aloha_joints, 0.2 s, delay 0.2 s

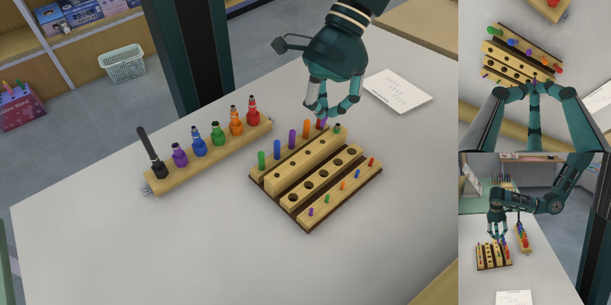R joints -3 20 89 -42 -106 -101, 490 -52 147, 1 0 -100, -1 100 0, 5, tips 0 -10 152, 10 5 152, -9 5 152. Torso joints 817. Camera 746 -411 546, -56 31 -77, 59 80 -11
[-0.046, 0.350, 1.559, -0.733, -1.847, -1.761, 0.03, 0.000, -0.010, 0.152, 0.010, 0.005, 0.152, -0.009, 0.005, 0.152, 0.817]

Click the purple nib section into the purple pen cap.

[0.102, 0.302, 1.820, -0.771, -1.967, -1.962, 0.00, 0.000, 0.003, 0.145, -0.005, -0.003, 0.142, 0.006, -0.004, 0.142, 0.817]
